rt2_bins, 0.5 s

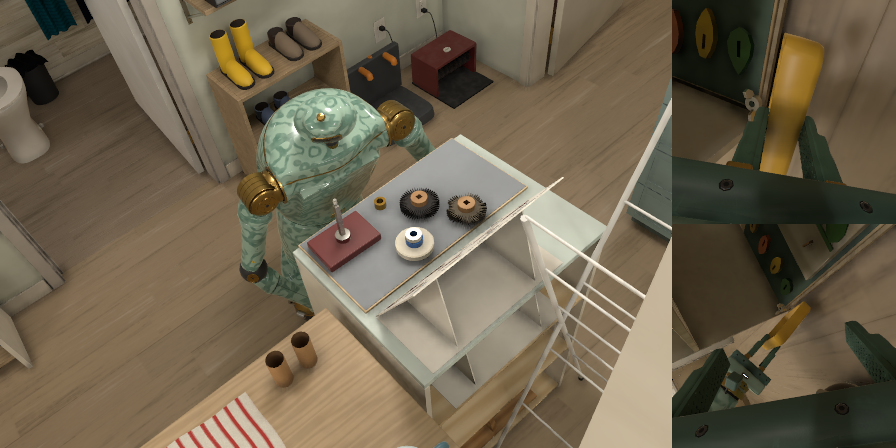R 362 -32 248, 30 76 -57, -21 -53 -82, 110. L 337 253 150, 35 4 -94, -93 -10 -35, 29. Base. Camera 1426 -504 2113, -61 24 -76, 52 84 -15

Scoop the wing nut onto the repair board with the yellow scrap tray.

0 128 128 128 128 128 128 0 132 130 127 128 128 128 210 128 128 128
